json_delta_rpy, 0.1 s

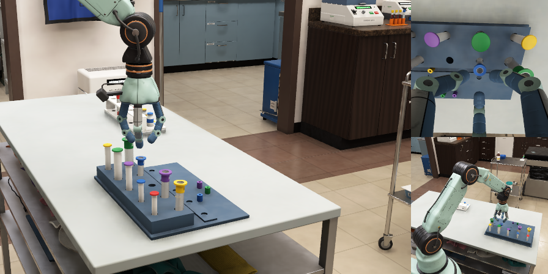R 480 -245 127, 1 0 -100, 48 88 0, 34, tips 0 -25 147, 22 12 146, -22 12 147. Base. Camera 1 -1417 540, 46 83 -31, 88 -48 2

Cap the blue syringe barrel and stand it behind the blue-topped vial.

{"arm": {"position": {"x": 0.0, "y": 0.0, "z": -6.3}}}
